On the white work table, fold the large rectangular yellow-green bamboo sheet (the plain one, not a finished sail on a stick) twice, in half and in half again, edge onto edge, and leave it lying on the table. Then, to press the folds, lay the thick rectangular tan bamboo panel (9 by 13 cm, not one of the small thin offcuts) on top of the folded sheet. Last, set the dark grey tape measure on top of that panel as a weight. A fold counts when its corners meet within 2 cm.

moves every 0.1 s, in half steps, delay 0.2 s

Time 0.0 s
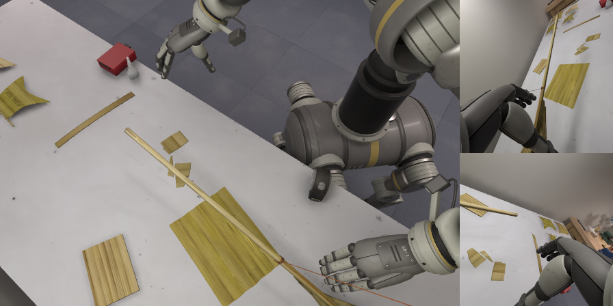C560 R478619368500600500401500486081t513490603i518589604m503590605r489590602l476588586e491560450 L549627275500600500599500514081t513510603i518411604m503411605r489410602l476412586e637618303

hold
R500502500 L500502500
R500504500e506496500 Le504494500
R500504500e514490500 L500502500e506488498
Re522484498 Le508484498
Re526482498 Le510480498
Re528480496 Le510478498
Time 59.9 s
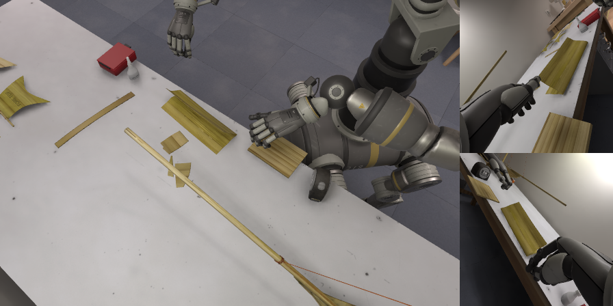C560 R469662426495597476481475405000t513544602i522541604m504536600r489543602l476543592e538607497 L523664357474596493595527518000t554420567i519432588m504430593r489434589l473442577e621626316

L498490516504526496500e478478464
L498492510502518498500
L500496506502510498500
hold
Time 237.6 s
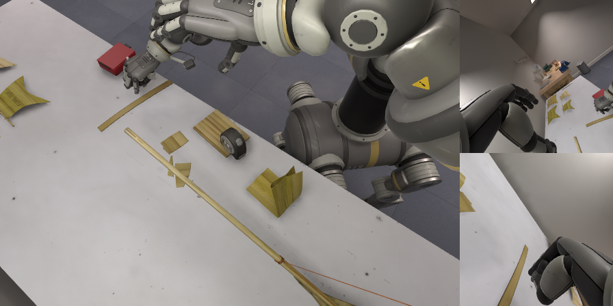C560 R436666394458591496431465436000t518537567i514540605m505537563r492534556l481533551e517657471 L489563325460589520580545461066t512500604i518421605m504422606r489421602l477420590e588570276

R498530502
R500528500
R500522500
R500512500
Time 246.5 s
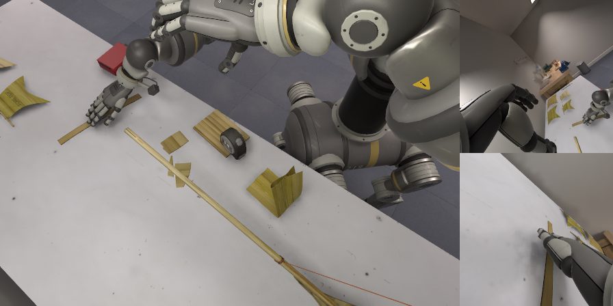C560 R425679384496600502412498452023t547587562i522621581m504625590r485622581l467601574e502646450 L489563325460589520580545461066t512500604i518421605m504422606r489421602l477420590e588570276

R534464510m500503498
R560476515m500506494
R580486519m500507493l500499501
R590490519l500502498
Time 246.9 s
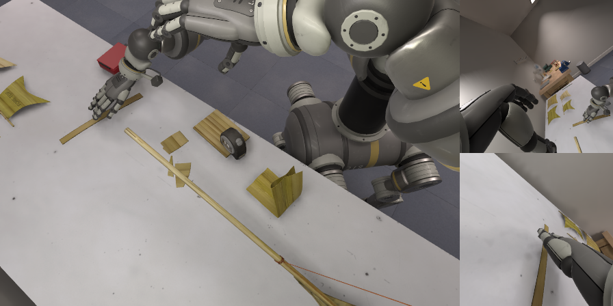C560 R435671387497600502412499452023t547587562i522621581m504625590r485622581l467602574e503648455 L490563325459589520580545461066t512500604i518421605m504422606r489421602l477420590e588570276

R594490519
R592490521e536526542
R586492521l500500499e532520538
R574494517l500500499
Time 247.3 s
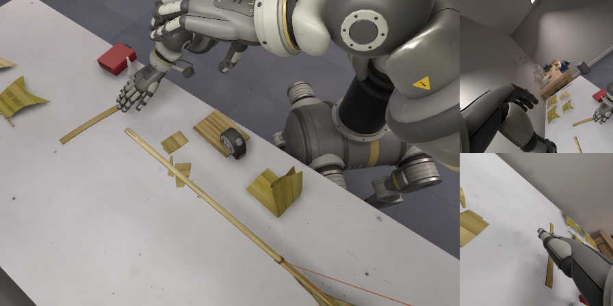C560 R452669391497600502412499452025t547587562i522621581m504628586r485622581l467603572e512655464 L490563325460589520580545461066t512500604i518421605m504422606r489421602l477420590e588570276

R552496509
R532498506
R514500504
R504500502
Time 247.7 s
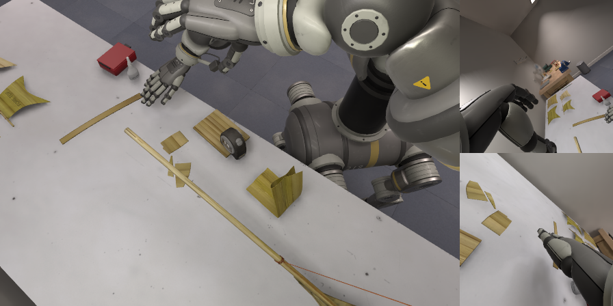C560 R465668393498600502412499452025t547587562i522621581m504628586r485622581l467603571e517658468 L490563325460589520580545461066t512500604i518421605m504422606r489421602l477420590e588570276

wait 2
L500498500
R498486498500500502500e506494492 L504488500e504490500
R498466498e518478486 L510470502498500502500e512470504
R500450500500500504500e526460486 L512452502498500504500e524442508
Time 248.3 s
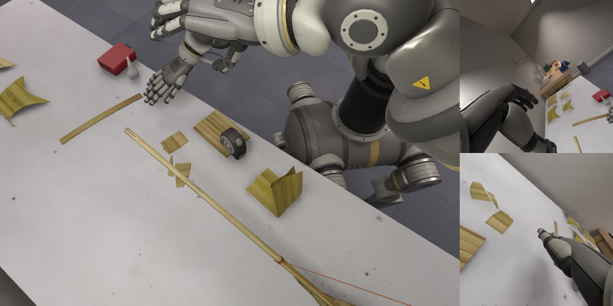C560 R465668394498600503412499452025t547587562i522621581m504628586r485622581l467603571e518658468 L490563325460589520580545461066t512500604i518421605m504422606r489421602l477420590e589569276

R502444502e528450486 L510444502500500504500e528424512
R502446500e526448486 L504446500e524420514
R500452498e524448488 L500452498e520424514
R500456500e524448492 L498456500e516428514
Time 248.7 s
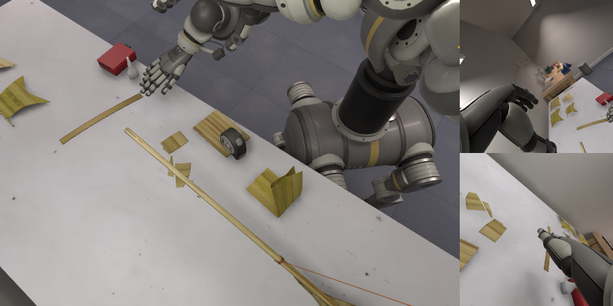C560 R465654394495600503413497452025t547587562i522621581m504628586r485622581l467603571e523648464 L492550325457588520579547461066t512500604i518421605m504422606r489421602l477420590e594554279

R502464500e526450494 L498462502e514434512
R500466500e526450494 L496466500e512436512
R500466500e524450492 L494464498500500498500e508438512
R500468500500500498500e524452490 L494466498e502442510
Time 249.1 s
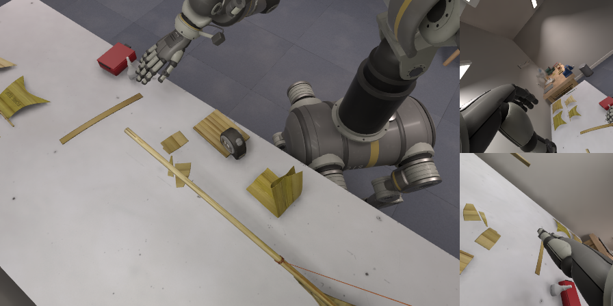C560 R465645394495600503413497452025t547587562i522621581m504628586r485622581l467603571e528636462 L492541325458588520579547461066t512500604i518421605m504422606r489421602l477420590e597539282

R500476500e526454488 L492476498500500498500e500450508
R500492500500500496500e528464490 L490490498e498460506
R500504500e518484492 L490502498500500498500e494482502
Re506500496 L492506500e494500500
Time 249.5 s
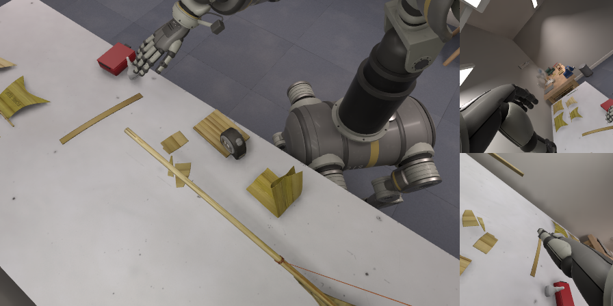C560 R465640394497600503413499451025t547587562i522621581m504628586r485622581l467603571e533626460 L490535325459589520580546460066t512500604i518421605m504422606r489421602l477420590e598528284

R498504500
hold
hold
R506506504498496502500e500498518 L506508494502498500500
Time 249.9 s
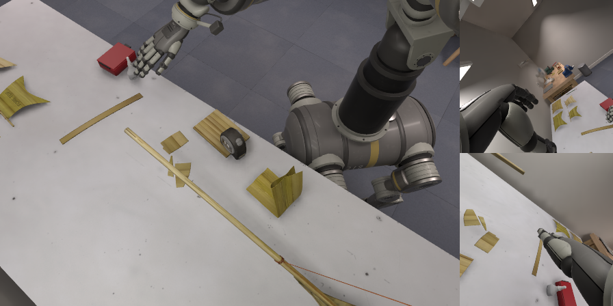C560 R465641394498600503413500452025t547587562i522621581m504628586r485622581l467603571e534626459 L489536325460589520580545460066t512500604i518421605m504422606r489421602l477420590e597528284

R510522508498490502500e508504530 L506526482502496500500
R518534512498484502500e518512534 L512548468504494502500
R522540512496480502500 L518566456506494504500
R524544512494478502500 L521580446506492504500
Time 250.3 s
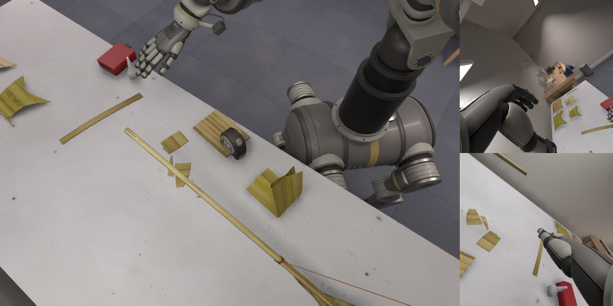C560 R467644395497600502415498447025t547587562i522621581m504628586r485622581l467603571e536627464 L490540322459589520581546462066t512500604i518421605m504422606r489421602l477420590e599533281

R522544512494478504500 L521588442506490502500
R522544514494480504500 L521590444506490502500
R522544514494480504500 L519590446504492504500e514654502
R522544514496478504500 L520594452504490502500e514642516
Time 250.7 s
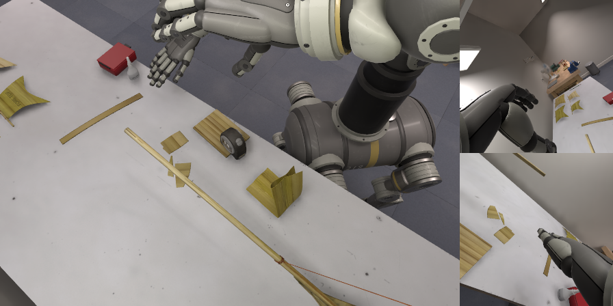C560 R472654397494600497425494434025t547587562i522621581m504628586r485622581l467603571e542630472 L495558311456587522582549470066t512500604i518421605m504422606r489421602l477420590e605561276

R522544516496478502500 L520600464504488498500e524612522
R522546516494478502500 L516604486504488494500
R520542514494480504500 L512602506502486490500
R520536512496482502500 L510598528500486486500
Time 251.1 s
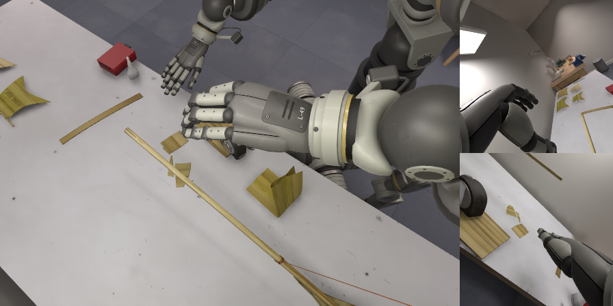C560 R477664400493599492437490423025t547587562i522621581m504628586r485622581l467603571e547631480 L499579301454586521584550479066t512500604i518421605m504422606r489421602l477420590e610587281

R514526508498486502500 L506594546498486482500
R506516504 L501590558498486480500
L501586566498488480500e484506500
L501584568498486482500e472524506
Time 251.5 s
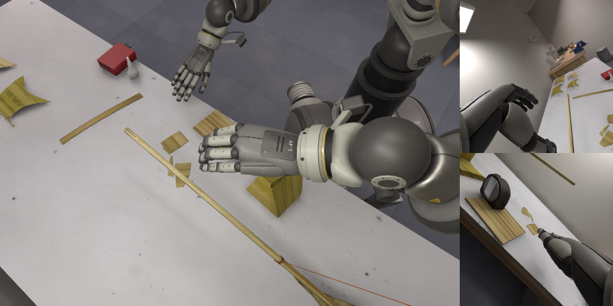C560 R480671402492599489447486416025t547587562i522621581m504628586r485622581l467603571e549631483 L501601309462591516591540488066t512500604i518421605m504422606r489421602l477420590e612591282

L501584566498484480500e464548516
L499582568498480480500e456576532
L499578572498474482500
L499570570498468484500
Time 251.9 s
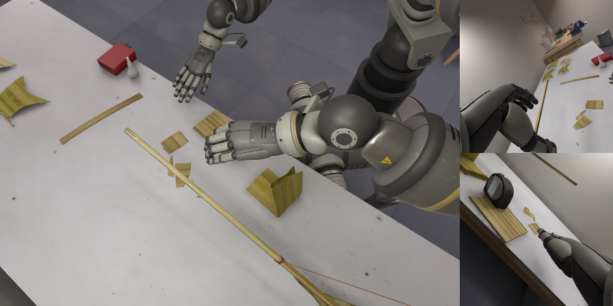C560 R481671402492599489447486416025t547587562i522621581m504628586r485622581l467603571e549631483 L501620323474596511597526498066t512500604i518421605m504422606r489421602l477420590e604601286

L499560564498466486500
L499552558498466488500
L499546554496464490500
L499542550496464490500
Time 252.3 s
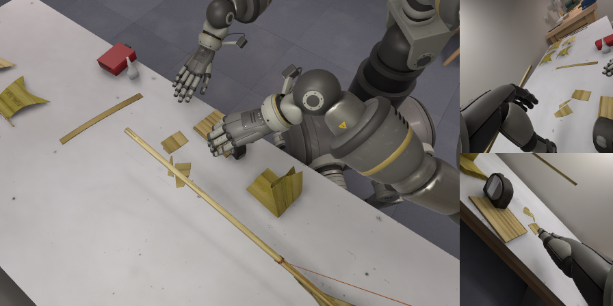C560 R480671402492599489447486416025t547587562i522621581m504628586r485622581l467603571e549631483 L501635338484599505597515521066t512500604i518421605m504422606r489421602l477420590e594621301

L497540550498464490500
L496540548498464490500
L498538548498466492500
L500530540498472494500
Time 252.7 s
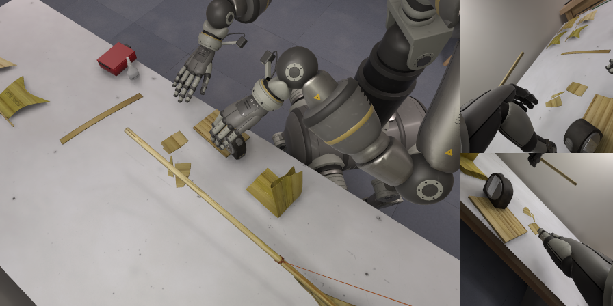C560 R480671402492599489447486416025t547587562i522621581m504628586r485622581l467603571e549631483 L501644349490600500588508547066t512500604i518421605m504422606r489421602l477420590e585633318

L500522528498480494500
L498510514498490498500
hold
L500500500500500500500
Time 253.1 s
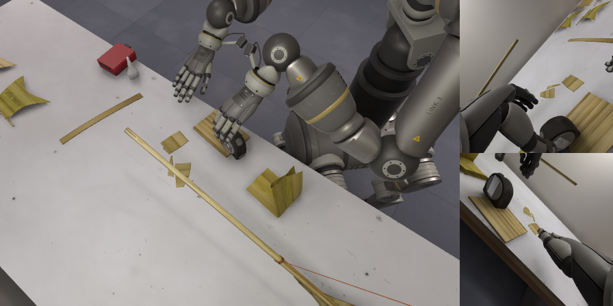C560 R480671402492599489447486416025t547587562i522621581m504628586r485622581l467603571e549631483 L501650357495600497578505562066t512500604i518421605m504422606r489421602l477420590e581637328

hold
L500502498
L500508498500500498500
L500516500498500498500
L500528502496500498500
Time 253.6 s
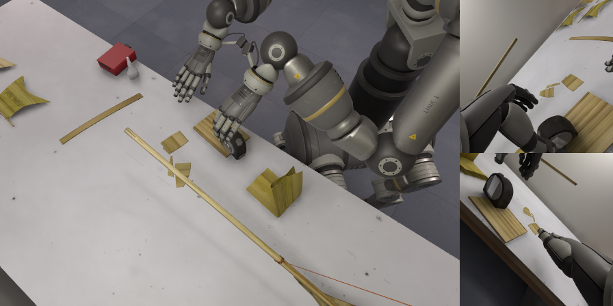C560 R480671402492599489447486416025t547587562i522621581m504628586r485622581l467603571e549631483 L501651357495600497578506563066t512500604i518421605m504422606r489421602l477420590e581637328

L502538500496500496500
L502542500496500496500
L500540502496500496500e504500498
L500532502496500496500
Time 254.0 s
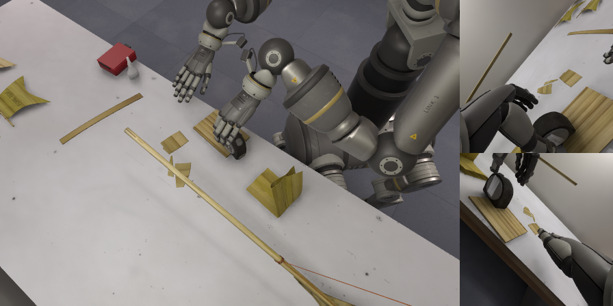C560 R480671402492599489447486416025t547587562i522621581m504628586r485622581l467603571e549631483 L501657357498600494578505563066t512500604i518421605m504422606r489421602l477420590e583638329

L500520500
L500510500
hold
hold
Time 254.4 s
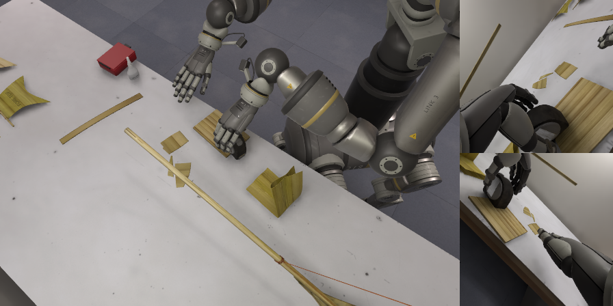C560 R480671402492599489447486416025t547587562i522621581m504628586r485622581l467603571e549631483 L501663357500600492578505563066t512500604i518421605m504422606r489421602l477420590e583637329

Lt500497500i500501500m500501500r500502500l500501501
Lt500494500i500505500m500505500r500506500l500504502
Lt500491500i500508500m500508500r500509500l500508502
Lt500489500i500510500m500511500r500511500l500510501
Lt500489500i500511500m500511500r500511500l500511500
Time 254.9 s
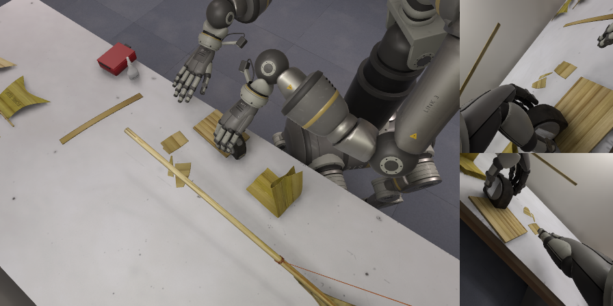C560 R480671402492599489447486416025t547587562i522621581m504628586r485622581l467603571e549631483 L501663357500600492578505563057t512495604i518426605m504426606r489427602l477424591e583637329

Lt500489500i500511500m500511500r500511500l500508499
Lt500490500i500511500m500511500r500511500l499507499
Lt500490500i500511500m500511500r500510500l500508500
Lt500496501i500506500m500503500r500499500l500505500
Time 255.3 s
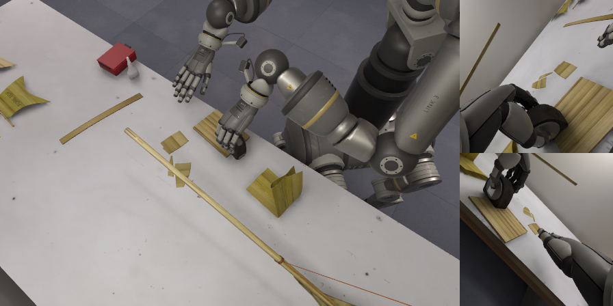C560 R480671402492599489447486416025t547587562i522621581m504628586r485622581l467603571e549631483 L501663357500600492578505563029t512482605i518440606m504440606r489441602l477438592e583637329

Lt501492498i500504499m500502499r500501500l500506500
Lt502475492i500511496m500505497r501504499
Lt504462482i499519492m500510495r501506498
Lt504460481i499521492m500512495r501506498
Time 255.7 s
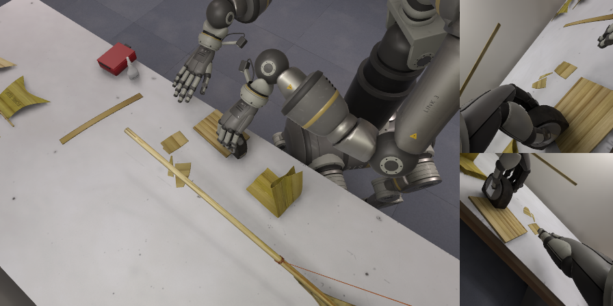C560 R480671402492599489447486416025t547587562i522621581m504628586r485622581l467603571e549631483 L501663357500600492578505563027t513482605i518442606m504442606r489442602l477443592e583637329

Lt504460480i499524491m500514495r500506498l501502500
L500498500i500525491r500505499l501503500
L500488500m501514495
L498480496t502461480
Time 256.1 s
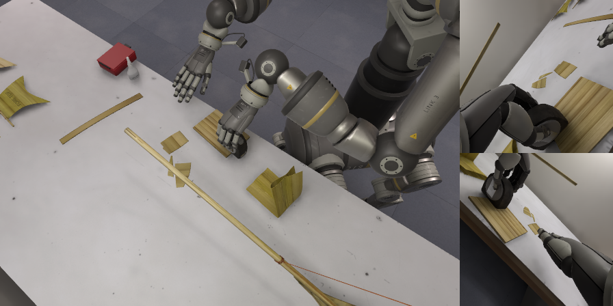C560 R480671402492599489447486416025t547587562i522621581m504628586r485622581l467603571e549631483 L501663357500600492578505563025t515480604i519441605m503442605r489443602l477445592e583637329

L486476478500492500500
L472478456500482500500
L459484438500472500500
L453494428498468500500r501506498l502502500
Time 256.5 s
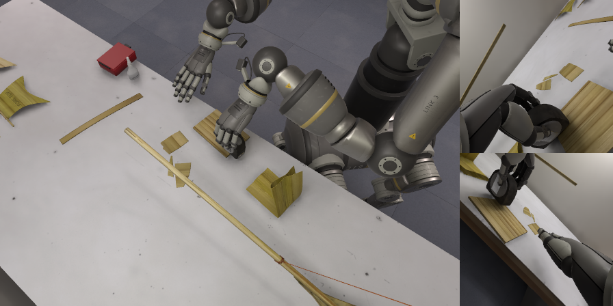C560 R480671402492599489447486416025t547587562i522621581m504628586r485622581l467603571e549631483 L498659352501600492574505568026t514480605i521442605m504442605r489442602l477446592e580637329

L453498426498468500500
L457500432500470500500
L467504446500476500500
L478508464500484500500e480490496
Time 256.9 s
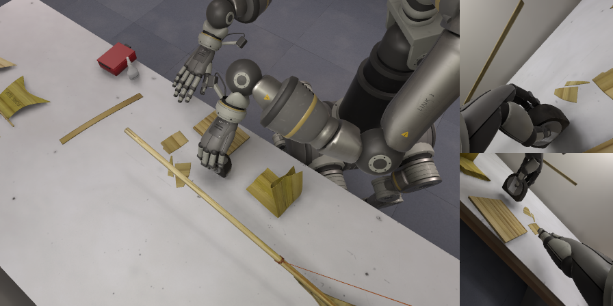C560 R480671402492599489447486416025t547587562i522621581m504628586r485622581l467603571e549631483 L488659336503600492555505583026t514481605i521442605m504442605r490442602l477447592e572634329

L488514482500492502500
L496520492
L500522498500498500500
L500518500t500468488i496518494m500510497r500504499
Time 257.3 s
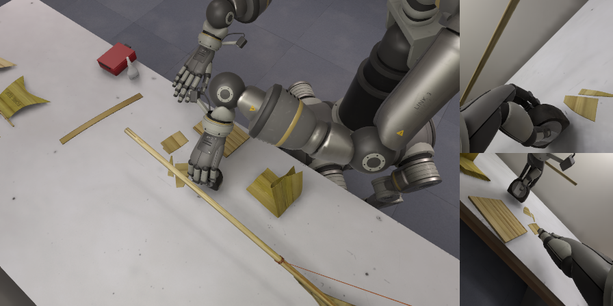C560 R480671402492599489447486416025t547587562i522621581m504628586r485622581l467603571e549631483 L485662331503600493549505587026t514481605i521442605m504442605r490443602l477447592e570633329

L500510502t499488497i498506498m500503499r500501500l501500500
Lt500501500i501500500m500499500r500499500l500499500
Li501500500
Li501500500m500499500r500499500l501498500
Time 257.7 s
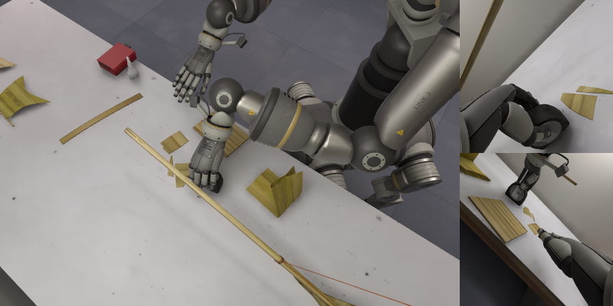C560 R480671402492599489447486416025t547587562i522621581m504628586r485622581l467603571e549631483 L485665331503600493548505588028t514482605i520441605m504441606r490442602l477446592e570634330

Lt500500499i501499500r500499500l500498500
Lt500502500i501497500m500497500r500497500l500496500
Lt499506500i500493500m500494500r500494500l499490500
Lt499508500i498491500m500491500r500491500l500487500
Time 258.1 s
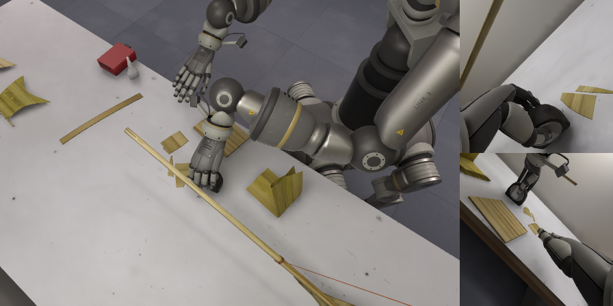C560 R480671402492599489447486416025t547587562i522621581m504628586r485622581l467603571e549631483 L485665331503600493548505588032t514484604i521440606m504440606r490440602l477444592e570634330

Lt499508500i497490500m500490500r500489500l500486500
Lt499508500i497490500m500489500r500489500l501490500
Lt499507500i498491500m500491500r500490500l501492499
Li499495500r500495500
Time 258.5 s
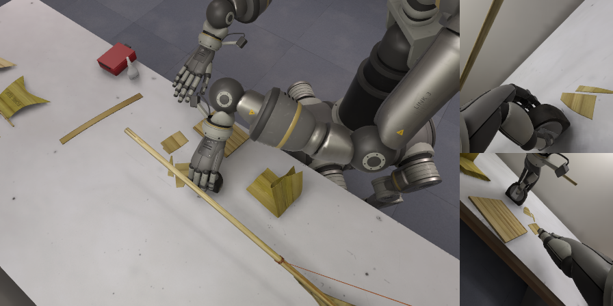C560 R480671402492599489447486416025t547587562i522621581m504628586r485622581l467603571e549631483 L485665331503600493548505588055t513494605i518427606m504427606r490427603l477427592e571634330

Ll500496499
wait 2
L500498500
L500488500
L500472500
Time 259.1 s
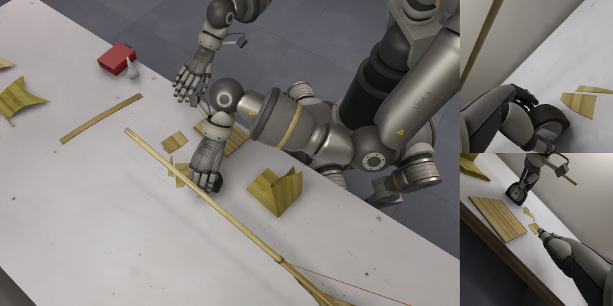C560 R480671402492599489447486416025t547587562i522621581m504628586r485622581l467603571e549631483 L485665331503600493548505588062t513498605i518423606m504423606r490423603l477423591e571634330

L500456500
L500446500
L500452500
L500464500
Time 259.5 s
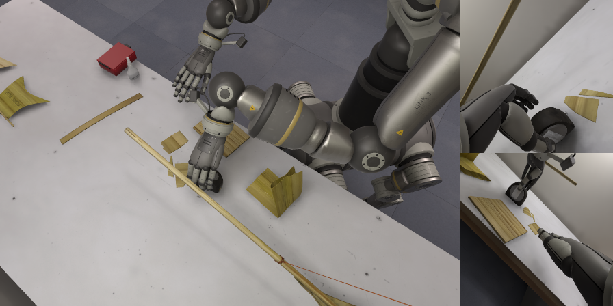C560 R480671402492599489447486416025t547587562i522621581m504628586r485622581l467603571e549631483 L485656331503600493548505587062t513498605i518423606m504423606r490423603l477423591e569633329

L500482500
hold
hold
R508500494 L510496494500506502500
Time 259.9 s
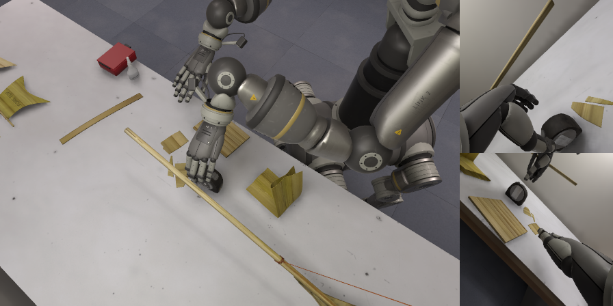C560 R480671402492599489447486416025t547587562i522621581m504628586r485622581l467603571e549631483 L485651331503600493548505588062t513498605i518423606m504423606r490423603l477423591e567632329

R518502484 L522490488502512502500
R536504466 L540482482506520504500e550498453
R552504453 L554476477508528506500
R563506443 L562472471508532508500
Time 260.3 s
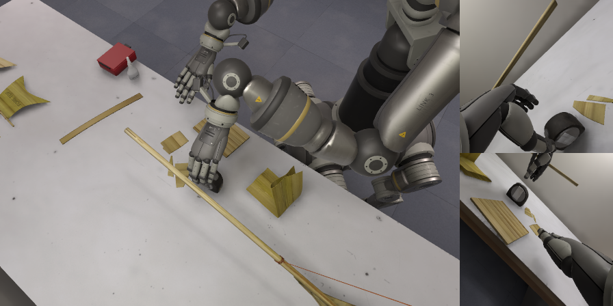C560 R483671400492599489447486416025t547587562i522621581m504628586r485622581l467603571e551633481 L488649330501600494554504584062t513498605i518423606m504423606r490423603l477423591e573632323

R567508439 L562470471508534508500
R565508441 L562472471508534508500
R555508449 L564476469506532508500
R538514466 L568478467506532510500
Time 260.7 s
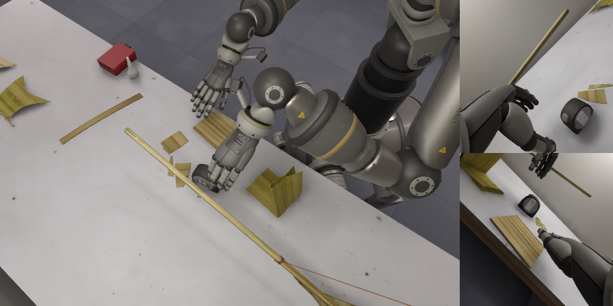C560 R497673387492599489447486416025t547587562i522621581m504628586r485622581l467603571e559638474 L501643324495600500572504569062t513498605i518423606m504423606r490423603l477423591e593628310

R520522482 L570480465506532512500
R508526494 L574484463504532516500
R504528498 L576490461502530518500
R502524500 L578500461500528516500
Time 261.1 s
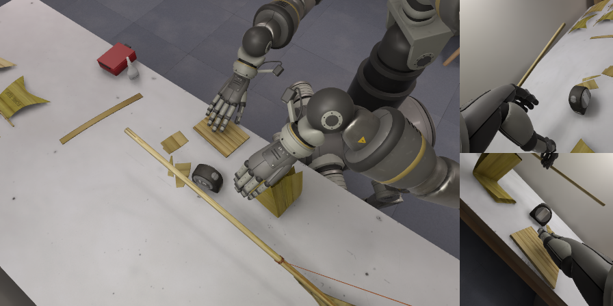C560 R504676381492599489447486416025t547587562i522621581m504628586r485622581l467603571e562640471 L516639317487599507587508549062t513498605i518423606m504423606r490423603l477423591e619616299

R500520502 L580510463496528514500
R502512506 L574524473490524510500
R508504512 L564540485486520504500
R512502516m499500500 L554552495484516500500
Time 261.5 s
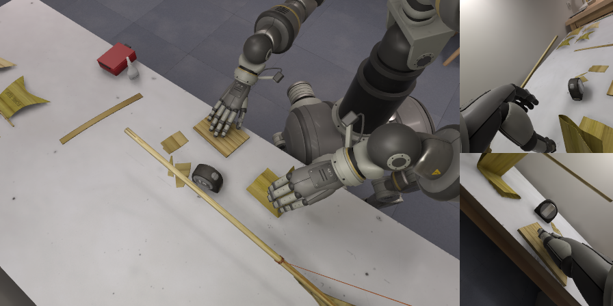C560 R505681381492599489447486416025t547587562i522621581m504629585r485622581l467603571e563640471 L535640308477597509594520527062t513498605i518423606m504423606r490423603l477423591e645603303

R514500518m499499501 L546552500482514496500
R514500520 L534540502486510496500
R512500520 L520528502492506498500
R512502516 L510514500496504498500
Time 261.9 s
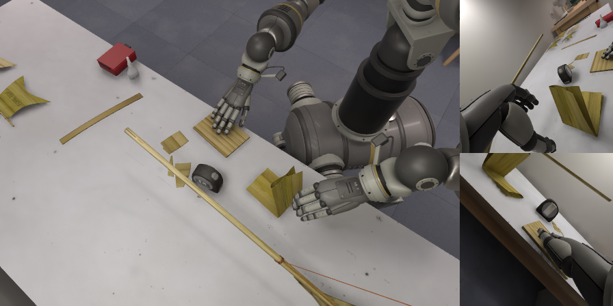C560 R507681384492599489447486416026t547587562i522621581m503629585r485622581l467603571e566640475 L544649308478598500597521515062t513498605i518423606m504423606r490423603l477423591e654599308

R510500514
R506488508m500499502 L500500500500500500500
R504472502
R504456494500498500500
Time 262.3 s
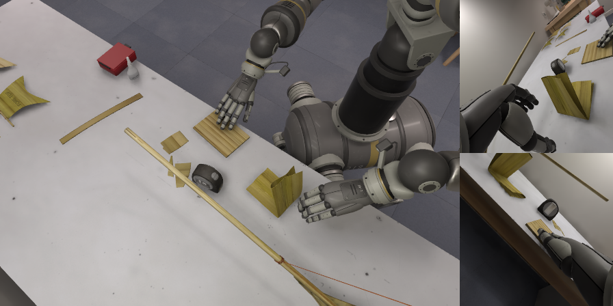C560 R510681388492599489447486416025t547587562i522621581m503629585r485622581l467603571e568640478 L546652308479598498597521512062t513498605i518423606m504423606r490423603l477423591e655598308

R506444486498494500500m500500499
R516436466498486500500m500501498
R527432446498476500500m500501499
R535432432498472500500
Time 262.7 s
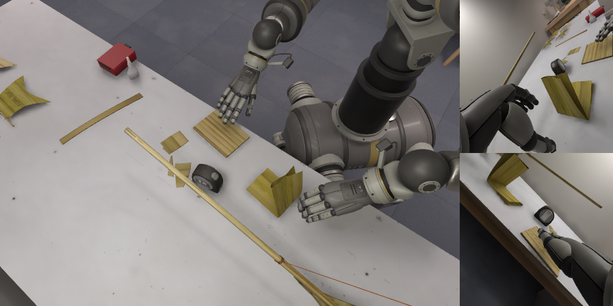C560 R511671386492599488450485415025t547587562i522621581m503628586r485622581l467603571e565640477 L546652308479598498597521512062t513498605i518423606m504423606r490423603l477423591e655599308

R537432426498470500500
R541440422496470500500
R543450418496470500500
R545466412496470500500
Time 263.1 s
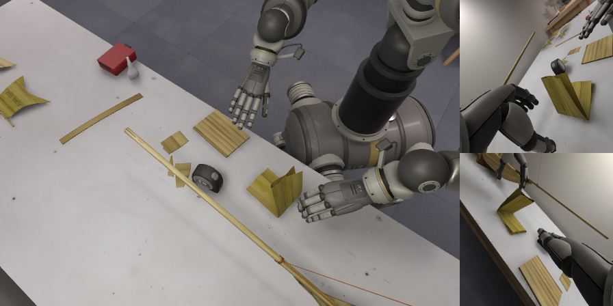C560 R520654368495599484472483406026t547587562i522621581m503630585r485622581l467603571e556638466 L546652308479598498597521512062t513498605i518423606m504423606r490423603l477423591e655599308

R547480408496470502500
R547492412496472500500
R541498422496476500500
R529500442498482500500
